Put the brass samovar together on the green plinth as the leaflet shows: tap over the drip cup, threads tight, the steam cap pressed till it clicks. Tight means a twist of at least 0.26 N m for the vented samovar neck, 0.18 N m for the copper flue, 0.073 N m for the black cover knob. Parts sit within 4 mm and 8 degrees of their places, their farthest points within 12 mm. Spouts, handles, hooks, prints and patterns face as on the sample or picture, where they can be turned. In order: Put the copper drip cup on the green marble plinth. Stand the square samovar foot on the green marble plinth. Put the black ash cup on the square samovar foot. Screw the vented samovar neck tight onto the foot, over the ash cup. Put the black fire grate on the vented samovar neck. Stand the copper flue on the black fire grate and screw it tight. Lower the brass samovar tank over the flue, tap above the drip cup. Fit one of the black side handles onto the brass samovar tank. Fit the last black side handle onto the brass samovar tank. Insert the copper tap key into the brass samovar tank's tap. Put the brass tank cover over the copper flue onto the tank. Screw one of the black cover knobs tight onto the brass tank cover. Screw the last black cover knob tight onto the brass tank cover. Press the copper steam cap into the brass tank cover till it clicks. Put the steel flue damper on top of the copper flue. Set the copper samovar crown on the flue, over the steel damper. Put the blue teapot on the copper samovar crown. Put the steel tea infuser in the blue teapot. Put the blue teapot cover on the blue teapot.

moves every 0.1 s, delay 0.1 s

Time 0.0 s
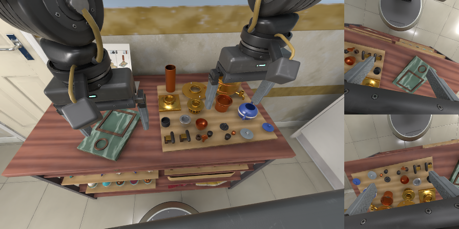C549 R536559311500600500401500485110e599490311 L470561293500600500401500485110e407486292

hold
B500500504
B500500516
B500500532
R498500500 L498500500 B500500547
B500500559
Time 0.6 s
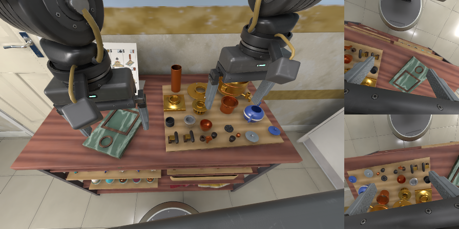C549 R536559311499600500401499485110e600490309 L470561293500600500401500485110e408486293

B500500568
L499500499 B500500572
B500500574
B500500571
B500500565
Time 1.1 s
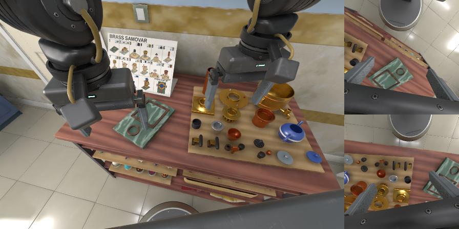C549 R536559311500600500401500485110e601490309 L470561293500600500401500485110e409486294

B500500555
B500500542
B500500527
B500500512
R502500500 L502500500
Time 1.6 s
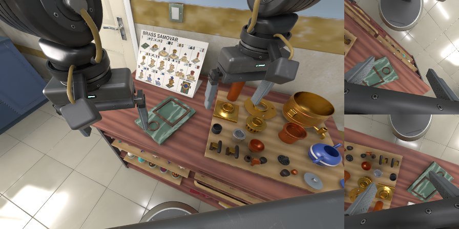C549 R536559311500600500401500485110e600490311 L470561293500600500401500485110e407487292

hold
hold
hold
hold
R500498500 L500498500
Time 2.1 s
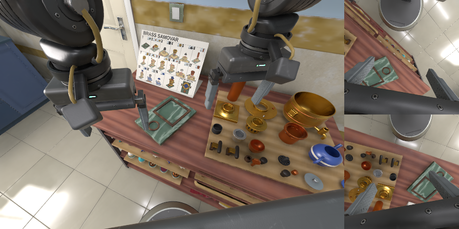C549 R536559311500600500401500485110e599490311 L470561293500600500401500485110e407487292

R500494500e500494500 L500494500e500494500
R500488500e500488500 L500488500e500488500
R500481500e500481500 L500481499e500481500
R500476499e500477499 L500476499e500477499
R500470499e500473497 L500470500e500473497
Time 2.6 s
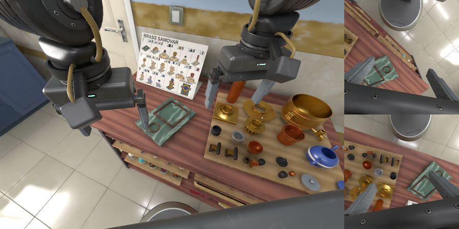C549 R536559311500600500401500485110e599491311 L470561293500600500401500485110e407487291

R500472500e500474499 L500472500e500474498
R500475500e500476500 L500475500e500476500
R500478500e500477501 L500478500e500477501
R499477500e500476500 L500477501e500477501
R500476500e500476500 L500477500e500477500
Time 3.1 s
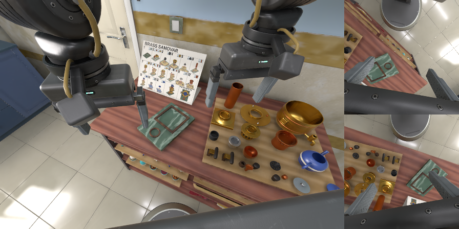C549 R536558311500600500401500485110e599491310 L470560293500600500401500485110e407487291

R500475500e500476500 L500475499e500476500
R500476500e500477500 L500476499e500476500
R500477500e500477501 L500477500e500477500
R500478500e500477501 L500478500e500477500
R500477500e500477500 L500477500e500477500
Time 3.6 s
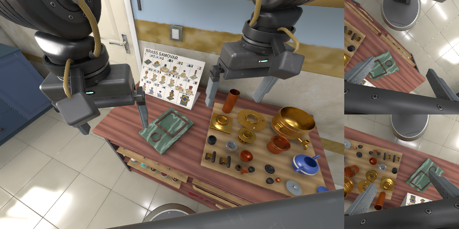C549 R536557311500600500401500485110e599491310 L470559293500600500401500485110e407487291

R500478500e500477500 L500477500e500477500
R500476499e500476500 L500476500e500477500
R500477499e500477501 L500477500e500477501
R500480500e500478502 L500481500e500479502
R500487500e500483503 L500487500e500483503
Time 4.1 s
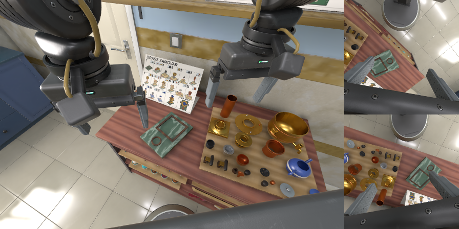C549 R536558311500600500401500485110e599491311 L470560293500600500401500485110e407487291

R500493500 L500493500e500490502
R500498500
hold
hold
hold
R504508503500506500500e504501498 L499500500
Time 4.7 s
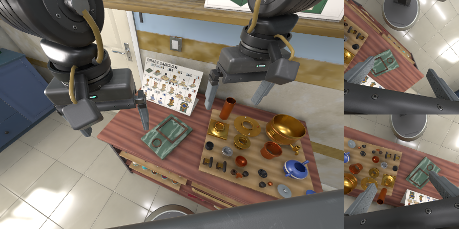C549 R536559311500600500401500485110e599490311 L470561293500600500401500485110e407486292

R509517506500513500500e508502497 L498500500e498496494
R514527509500519500500e512503496 L497500500e496493491
R516531510500520500460e513503496 L496499500e495493490
R518536511500521500460e512504496 L494499500e493497493
R518537511500521500460e512509501 L492499500e492499495
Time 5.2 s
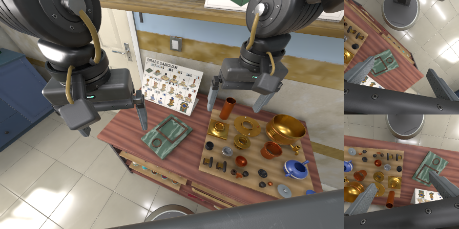C549 R540568314500600500400500506110e603491310 L469561293500600500401500485110e406485289

R518537511500522500464e512517507 L490500500e491498494
R518537511500521500500e513523512 L489500500e490497492
R519538510501521500500 L489500500e490496489
R520538509501521500500 L489499500e489496489
R519538507501521500500 L488500500e488498490
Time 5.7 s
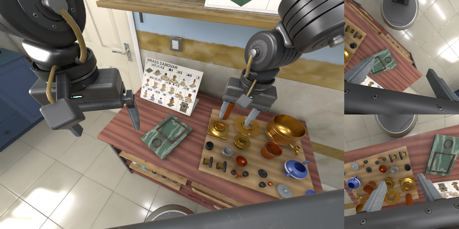C549 R549586319500600500408500540066e608500313 L465561293500600500401500485110e402484285

R519537506500521500500 L487500500
R518538505500521500500 L485500500
R519538505500522500500 L485499500
R519538503500521500500 L485500501
R519538501501521500500 L485500500
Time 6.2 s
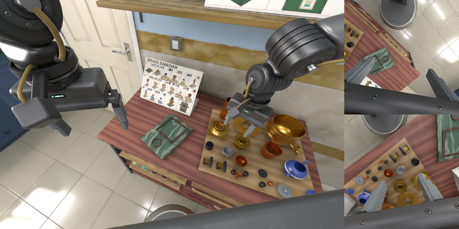C549 R558605323500600500428500570066e615514318 L459561293500600500401500485110e395484282

R519539499501521500500e511529503 L485500500
R519538498500521500500e514527500 L485500500
R519538498500521500500e516531498 L485500500
R520540497500521500500e518536496 L484500500
R521541496500521500500 L485499500e488500489
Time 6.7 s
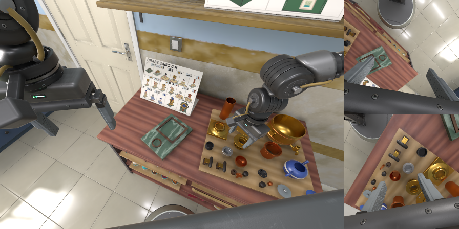C549 R567623323500600500456500590066e622528319 L452561293500600500401500485110e389486279

R521541496500521500500 L486499500e489498488
R521541497501522500500 L487500500e491497487
R520541496501521499500e515534489 L488500500e492498487
R520542496500521500500e516537486 L488500500e492499489
R521542497500521500500e517539482 L489500500
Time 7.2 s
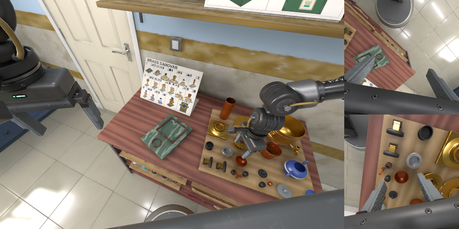C549 R577643321500600500491500600066e629545316 L445561293500600500401500485110e383485273

R522542498501521500500 L490500500
R520540497501520500500 L492500500
R516533497500517500500 L493499500
R512525498500513500500 L494500500
R508516499500508500500 L495500500
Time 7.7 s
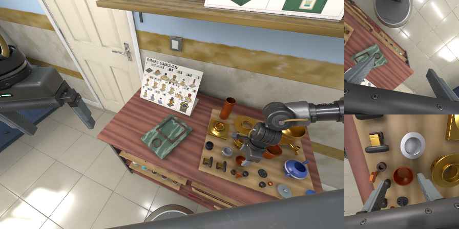C549 R586663320500600500524500597066e636559309 L440561293500600500401500485110e380486270

R505509499500504500500
R502504500500502500500
L500500500
R500500500
hold
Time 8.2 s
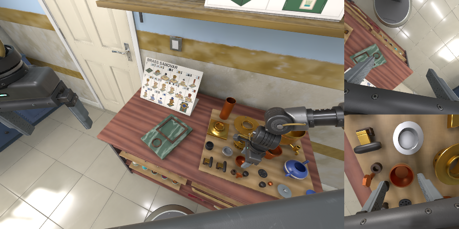C549 R588667320500600500532500595066e636562307 L439561293500600500401500485110e379487270

hold
R499506499
R499512499
R499517500
R499517501501500501500
R500515500
